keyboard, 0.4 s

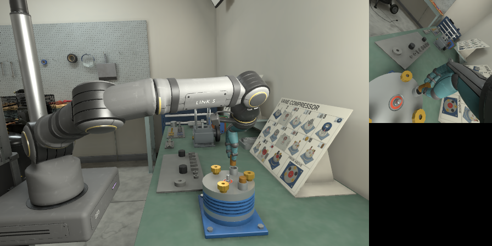R 128 216 576, 0 100 0, 0 0 100, 10, tips 13 27 105, 20 50 105, 5 50 105. Base. Camera 368, -1 20 98, 100 4 0

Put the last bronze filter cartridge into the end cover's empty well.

> x10
